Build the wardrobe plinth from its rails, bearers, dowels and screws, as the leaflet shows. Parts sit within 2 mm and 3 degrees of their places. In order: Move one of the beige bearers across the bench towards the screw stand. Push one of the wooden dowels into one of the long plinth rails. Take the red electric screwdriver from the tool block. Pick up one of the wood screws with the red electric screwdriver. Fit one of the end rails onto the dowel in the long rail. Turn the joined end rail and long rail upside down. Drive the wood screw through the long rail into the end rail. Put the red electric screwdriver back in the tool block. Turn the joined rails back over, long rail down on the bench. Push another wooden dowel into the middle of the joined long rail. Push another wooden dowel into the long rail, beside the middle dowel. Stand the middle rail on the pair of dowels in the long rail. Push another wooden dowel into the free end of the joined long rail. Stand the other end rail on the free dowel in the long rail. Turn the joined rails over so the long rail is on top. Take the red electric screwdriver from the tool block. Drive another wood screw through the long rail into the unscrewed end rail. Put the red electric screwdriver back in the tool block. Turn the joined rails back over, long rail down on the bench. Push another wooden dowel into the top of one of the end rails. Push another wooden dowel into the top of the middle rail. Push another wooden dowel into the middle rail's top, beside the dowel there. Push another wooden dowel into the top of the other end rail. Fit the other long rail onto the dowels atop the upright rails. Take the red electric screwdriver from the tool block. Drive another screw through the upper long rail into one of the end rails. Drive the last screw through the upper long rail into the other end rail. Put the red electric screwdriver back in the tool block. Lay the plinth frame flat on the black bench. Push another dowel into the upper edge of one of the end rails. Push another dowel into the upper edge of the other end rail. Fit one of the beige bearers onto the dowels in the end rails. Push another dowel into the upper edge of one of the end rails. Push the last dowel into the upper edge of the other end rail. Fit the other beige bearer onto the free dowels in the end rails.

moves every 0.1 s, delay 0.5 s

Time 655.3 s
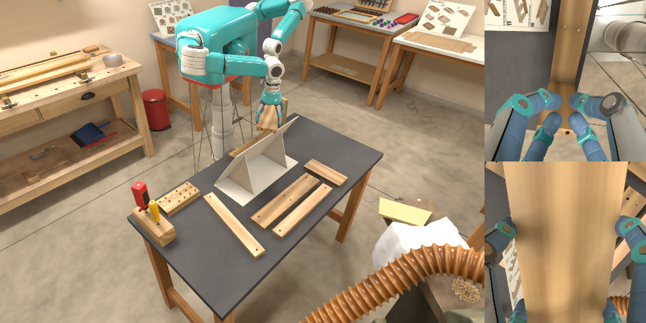C541 R523672521500600500549500413108t500440624i561500624m500561624r440500624e449608514 L533682599500600500401500486014t500514623i514500623m500486623r487500623e570592646

R498497501t500540495i438504484m501437484r561504483 B495445492
Ri438504484m501437484r561504483
Ri438504485m501437484r561504483
R500498501i438504485m501437484r562504483
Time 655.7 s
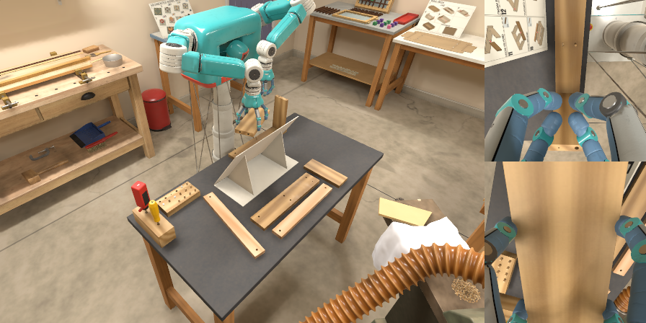C541 R508673516500600500538500408108t500440624i561500624m500561624r440500624e436608517 L527682592500600500400500498014t500514623i514500623m500486623r487500623e570592637

Ri438504485m501437484r562504483
Ri438504485m501437484r561504483
Ri438504485m501437484r561504483
Ri438504485m501437484r561504483
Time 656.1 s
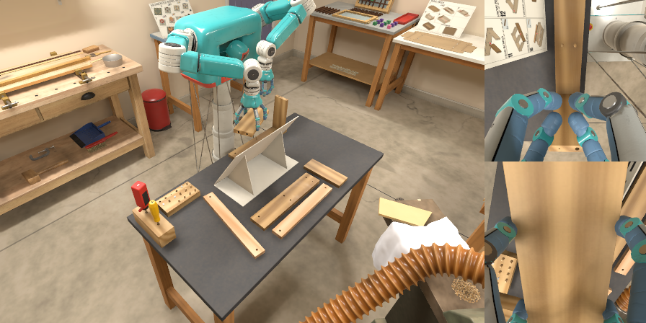C541 R507672516500600500538500407108t500440624i561500624m500561624r440500624e436608518 L526682593500600500400500499014t500514623i514500623m500486623r487500623e570592638

Ri438505485m501437484r562504483
Ri438505485m501437484r562504483
Ri438505485m501437484r561504483 B500500500
R500501508503501497500i438505485m501437484r561504483 L498491501
